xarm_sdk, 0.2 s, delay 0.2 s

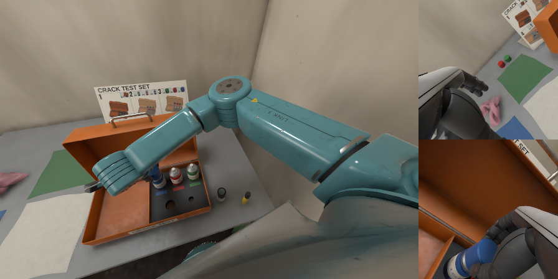R 429 43 960, 2 -2 -100, 94 -35 2, 35, tips 16 20 124, 21 70 125, 4 71 125. L 426 583 1193, 0 0 -100, -97 26 0, 96, tips 15 12 123, 21 -106 124, 4 -106 125. Base. Head -26 49. Camera 123 -34 1406, 60 -29 -75, -43 -90 0
right.set_servo_cartesian([428.6, 42.7, 960.5, 178.8, 0.6, 69.8])
right.set_gripper_position(313)
right.move_thumb(16.2, 20.2, 124.1)
right.move_index(21.3, 69.8, 125.2)
right.move_middle(4.2, 71.3, 125.1)
left.set_servo_cartesian([425.8, 583.3, 1192.7, 179.8, 0.1, -105.0])
left.set_gripper_position(850)
left.move_thumb(15.2, 12.0, 123.1)
left.move_index(21.2, -105.7, 124.2)
left.move_middle(4.1, -106.2, 125.3)
base.move(0.0, 0.0, 0.0)
head.move(-25.8, 48.6)

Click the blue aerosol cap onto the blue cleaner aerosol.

right.set_servo_cartesian([428.7, 42.7, 947.5, 178.8, 0.6, 69.7])
right.set_gripper_position(179)
right.move_thumb(18.0, 51.5, 114.2)
right.move_index(20.3, 49.6, 118.8)
right.move_middle(4.0, 59.6, 121.1)
left.set_servo_cartesian([425.5, 583.1, 1192.8, 179.8, 0.1, -105.0])
base.move(-0.1, -0.1, 0.0)
